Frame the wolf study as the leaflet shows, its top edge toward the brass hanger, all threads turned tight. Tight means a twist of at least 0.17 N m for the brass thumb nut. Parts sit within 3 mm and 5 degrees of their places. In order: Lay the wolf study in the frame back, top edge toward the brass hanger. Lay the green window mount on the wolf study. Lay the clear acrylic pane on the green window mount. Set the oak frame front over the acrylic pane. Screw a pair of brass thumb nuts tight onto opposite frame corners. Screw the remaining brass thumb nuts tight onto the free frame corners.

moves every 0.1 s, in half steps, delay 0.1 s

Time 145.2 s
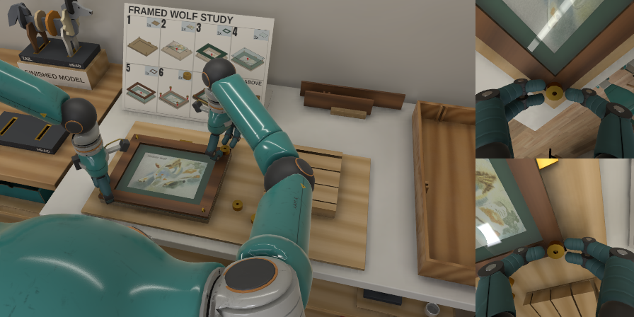C547 R486697445500600500541500591027t500477629i512521630m488522631e520654380 L417699412500600500556500417027t500523629i512479630m488478630e358596404

R501500498499390502500 L499500502500388500500
R503500499499390502500 L499500502500388500500
R503502499497388501500 L498502499500388500500e502494501
R502498501497388501500 L498500499500388500500
R501500498499388502500 L498500499500388500500
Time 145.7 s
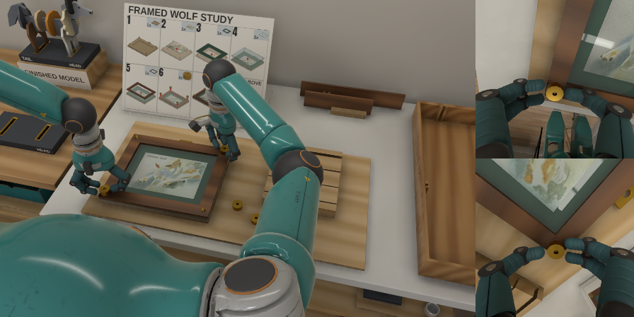C547 R486697445500600500443500582027t500477629i512521630m488522630e523650380 L417699413500600500600500506027t500523629i512479631m488478630e358596404

R503500499499388502500 L498500499500388500500e502494501
R502500501499388502500 L498500499502390501500
R502498501499388502500 L500500500501388503500
R502502501497388501500 L499502497500388500500e504498502
R501500503497388501500 L498500499500388500500
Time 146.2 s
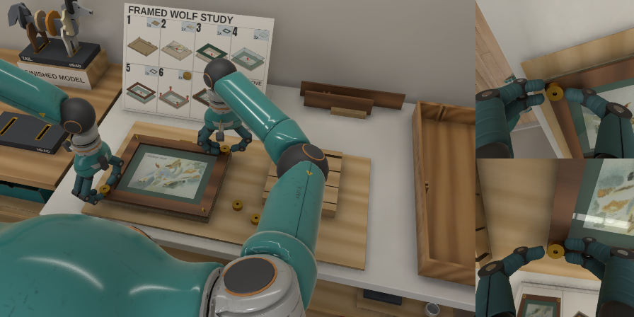C547 R487697444500600500400500492027t500477629i512521630m488522630e525646381 L417699413500600500545500589027t500523629i512479631m488478630e358595404

R501500503499390502500 L498500499500388500500e504494500
R502502501499388502500 L499502497500388500500
R501500503499388502500 L501500498500390500500
R499500502499388502500 L501500498500388500500e504494500
R499500502500388500500t500505500i500495500m500495500 L501500498502388501500t500495500i500505500m500505500
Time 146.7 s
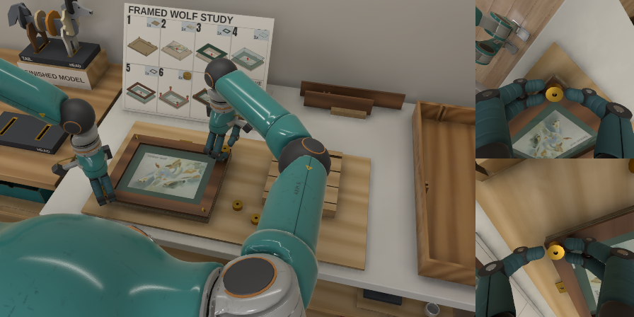C547 R487697445500600500456500410027t500477629i512521630m488522630e526643381 L416699412500600500447500585027t500523629i512479631m488478630e359594404

R500500500500388500500 L503500499502388501500
R499500502499406502500m500495500 L503502499500406500500i500505500e508496501
R499502502499448502500t500498500i500499500m500498500 L500502500500448500500t500502500i500504500m500505500
Rt500501498i500499499m500499499 L501500498500484500500t500500499i500501499m500501499
Rt500504497i500497498m500497498 Lt500496498i500502498m500503498
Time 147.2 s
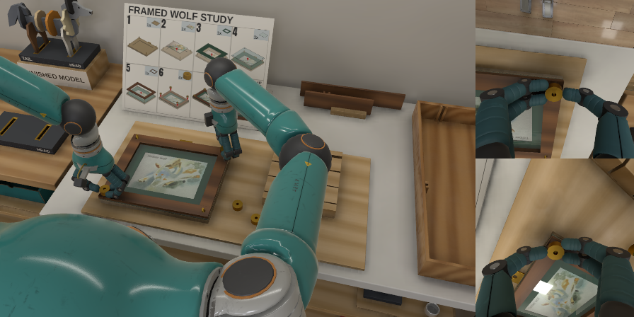C547 R487698445500600500538500408019t500481630i512517630m488518631e526642382 L417699412500600500401500516019t500520629i512484631m488482631e361592404

Rt500503498i500498499 Lt500496498
Rm500497499 Lt500497499i500502500m500503499
Rt500502500
R502498501 Lm500504499
Ri500499500 Lt500496499i500502499
Rt500503499i500498500m500496499 Lm500505499
Rt500504499m500495498 Lt500495498i500503498m500505498
Rt500504498i500498500m500494498 Lt500495498m500506498
R502500501500502500500t500505497i500497499m500493497 L500500500500502500500i500504499
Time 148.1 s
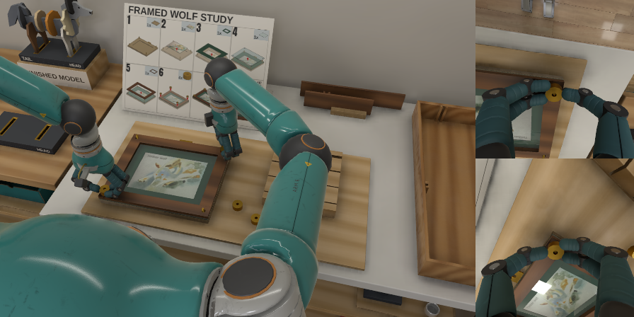C547 R487697445500600500539500408016t500482629i512514629m488518631e526642382 L417699412500600500401500515016t500518629i512486630m488483631e361592404

R503500499501536498500t500506497e503496499 L499500502500536500500
R503502497501580498500i500497498m500492496 L499500502500582500500
R503502497500606500500t500507497i500496498m500491496 L499500502500606500500
R501502498500612500500 L499502502498612499500i500504498m500506497
R501502498501612498500 L499502502500612500500t500494498m500507497e499504502
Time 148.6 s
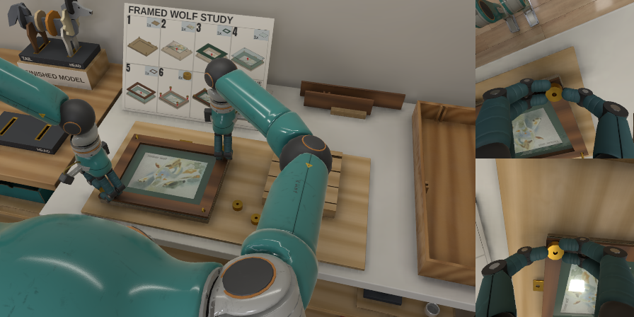C547 R487697445500600500481500402016t500483629i512513629m488517631e526642382 L417699412500600500427500568016t500518629i512487630m488483631e359593404

R501502498501612498500 L499500502500612500500t500493497i500505497
R501502498501612498500 L501500503500614500500
R500502500501612498500 L501502503500614500500t500494498i500504498m500506497e501504503
R500502500501612498500 L502502501500612500500t500494497m500507497
R500502500503612499500e500508500 L502500501500612500500t500493497
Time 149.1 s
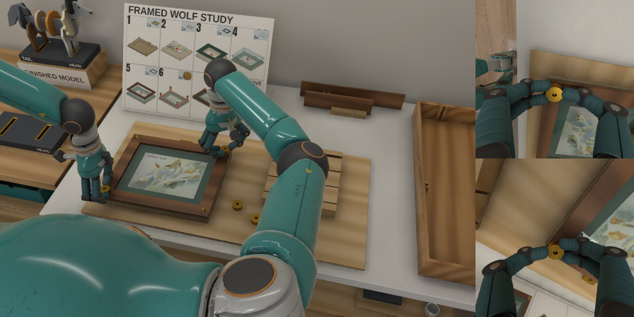C547 R487697444500600500406500467016t500483629i512514629m488518631e525645381 L416699413500600500523500597016t500518629i512487630m488483631e358594404

R500502500501612498500 L502502501500612500500i500505497
R499502502501612498500 L502502501500612500500e506500502
R501504503501612498500 L503500499499614502500
R501504503501612498500 L503502499499614502500
R501504503501612498500 L503502499498612499500
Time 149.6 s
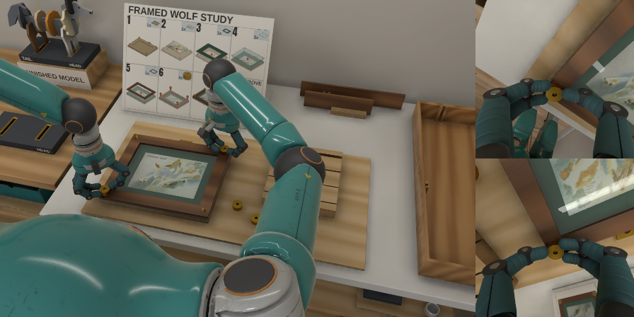C547 R486697444500600500423500564016t500483629i512514629m488517631e524648381 L417699413500600500596500529016t500518629i512487630m488483631e359595404

R502504501501612498500 L501502498498612499500e497504501
R504504502501612498500 L502502496500612500500
R504504502501612498500 L502502496500614500500
R504504502501614498500e490508498 L500502496498614499500e498502499
R504504502501612498500 L500502496498612499500
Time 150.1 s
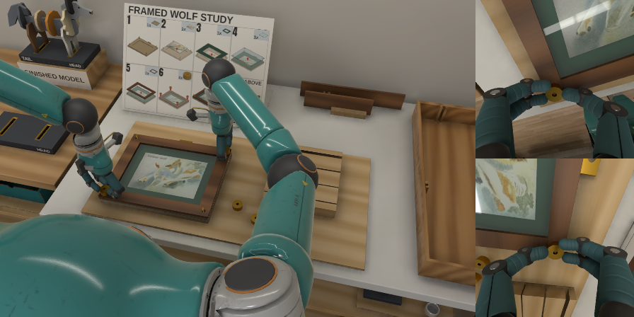C547 R486697445500600500516500599016t500483629i512514629m488517631e521653380 L418699413500600500573500432016t500518629i512487630m488483631e358597404

R504504500501612498500 L499502497500612500500
R504504500499612497500 L497502497500612500500e500502500
R505504498499612497500 L497502497500612500500
R505504498501612498500 L497502497497612501500
R503504497501612498500 L496502498497612501500e496502500
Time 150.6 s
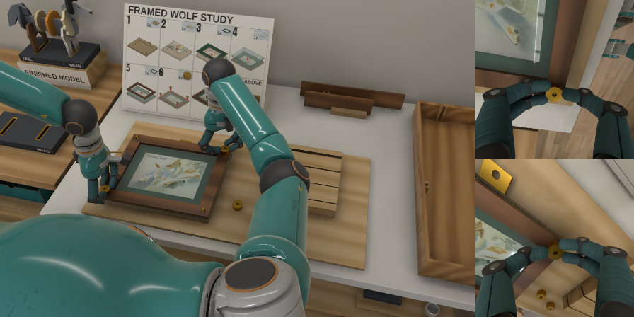C547 R486697446500600500593500536016t500483629i512514629m488517631e518655380 L418699412500600500478501402016t500518629i512487630m488483631e358597404

R504504495501612498500t500506497i500497499m500492496 L496502498500612500500t500494497m500506497
R504504495501612498500t500503499i500499500m500497499e489514495 L496502498500612500500t500497499i500502499m500503499
R502504494498606499500t500499500i500501500m500501500 L496500500500608500500t500501500i500499500m500499500
R502504496498538499500t500498500i500502500m500502500 L497500501500538500500t500502500i500498500m500498500
R500502496500450500500t500497500i500504500m500504500 L499500502500450500500t500503500i500497500m500497500e506498501
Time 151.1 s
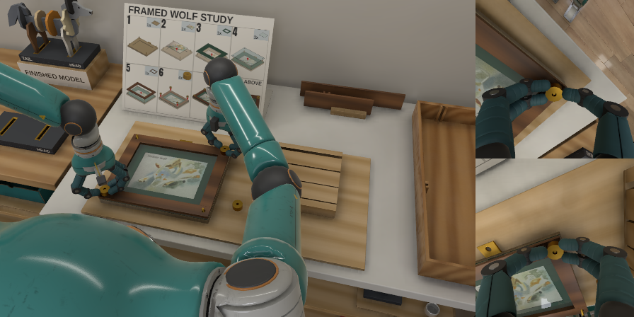C547 R487697446500600500583500444017t500481629i512514629m488517631e514659379 L417699412500600500407500462018t500519629i512486630m488482631e357598404

R499500497499400502500t500497500i500505500m500504500 L502498501500400500500t500504500i500496500m500496500
R498498499499388502500 L502496501500390500500t500503500i500496500
R497498501499388502500t500498500m500502500 L502498501500388500500i500496500e504494500
R497498501499388502500t500499500i500502500 L501500503500388500500
R500500500499388502500i500502501 L501500503500388500500
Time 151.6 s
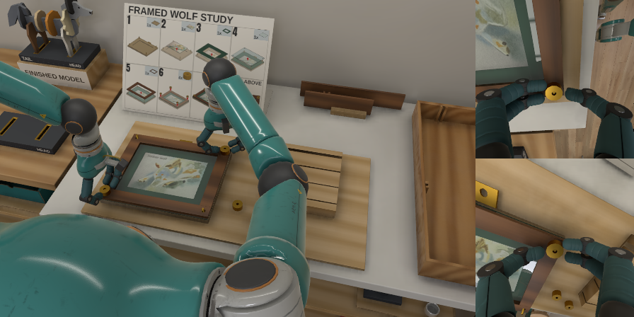C547 R486697445501600500595499532026t500477629i512519629m488522631e517657379 L417699412500600500473500404026t500523629i512481630m488478631e357597404

R501500498499388502500i500502501 L499500502500388500500i500498500e504498500
R499500497499388502500 L499500502502388501500
R501500498499388502500e516480504 L499500502502388501500
R500500500497388501500 L500502500500388500500t500499500
R500498500497388501500 L499500502500388500500e504496500
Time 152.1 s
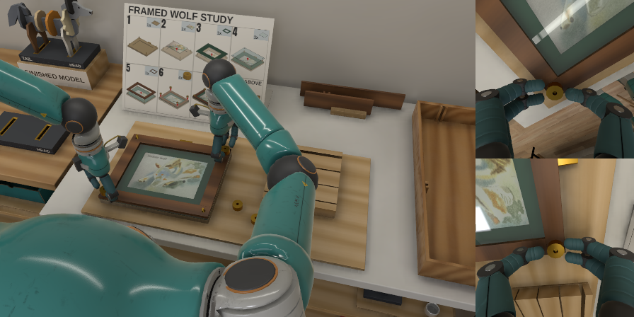C547 R486697445501600500520500598027t500477629i512521630m488522631e521653380 L417698413500600500570500428028t500523629i512478630m488478631e358596404

R501502498498388504500 L497502501500388500500
R503500499498388504500 L500500500502388501500
R502498501499388502500 L500498500502388501500e502492501
R500500500499388502500 L498500499500388500500
R503500499499390502500 L498500499500388500500e502492501
